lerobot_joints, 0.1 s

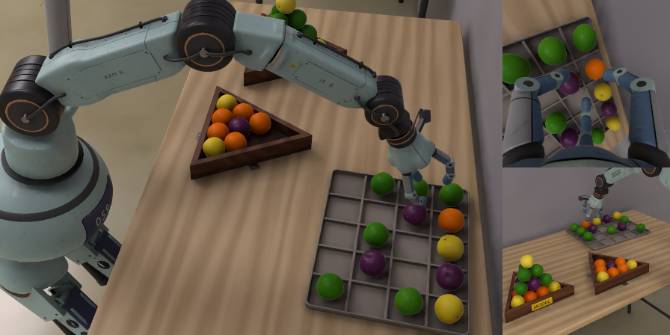R joints -10 51 60 1 32 57, 743 137 113, 48 11 -87, 60 -76 23, 57, tips 0 -36 146, 32 18 147, -31 18 146. Torso joints 263. Base. Camera 614 -895 1113, -17 69 -70, 97 24 0
{"j1.pos": -9.7, "j2.pos": 50.7, "j3.pos": 60.0, "j4.pos": 0.7, "j5.pos": 31.7, "j6.pos": 57.2, "grip.pos": 40, "thumb_x.pos": 0.0, "thumb_y.pos": -36.4, "thumb_z.pos": 146.5, "index_x.pos": 31.6, "index_y.pos": 18.3, "index_z.pos": 146.6, "middle_x.pos": -31.2, "middle_y.pos": 17.8, "middle_z.pos": 146.5, "t1.pos": 263.1, "forward.pos": 0.0, "left.pos": 0.0, "turn_left.pos": 0.0}

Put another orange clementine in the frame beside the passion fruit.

{"j1.pos": -8.9, "j2.pos": 57.1, "j3.pos": 50.1, "j4.pos": -2.5, "j5.pos": 32.5, "j6.pos": 61.4, "grip.pos": 40, "thumb_x.pos": 0.0, "thumb_y.pos": -36.3, "thumb_z.pos": 146.5, "index_x.pos": 31.5, "index_y.pos": 18.2, "index_z.pos": 146.6, "middle_x.pos": -30.6, "middle_y.pos": 17.7, "middle_z.pos": 146.4, "t1.pos": 263.1, "forward.pos": -0.2, "left.pos": 0.0, "turn_left.pos": 0.0}
